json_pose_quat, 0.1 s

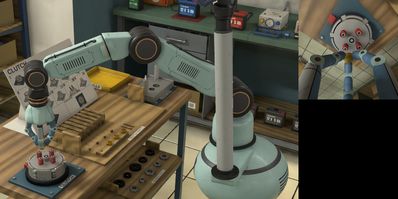R 485 420 153, 0 0 -100, -99 -16 0, 15, tips 0 -15 146, 14 8 146, -14 8 146. Base. Camera -476 1502 1049, 41 -79 -46, -88 -47 3
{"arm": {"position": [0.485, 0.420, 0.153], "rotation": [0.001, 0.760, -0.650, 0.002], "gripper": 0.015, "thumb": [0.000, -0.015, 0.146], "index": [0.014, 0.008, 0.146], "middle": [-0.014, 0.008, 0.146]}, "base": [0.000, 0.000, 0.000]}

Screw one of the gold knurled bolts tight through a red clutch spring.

{"arm": {"position": [0.487, 0.427, 0.147], "rotation": [0.001, 0.836, -0.549, 0.003], "gripper": 0.000, "thumb": [0.000, -0.004, 0.141], "index": [-0.002, 0.000, 0.137], "middle": [0.001, -0.001, 0.138]}}
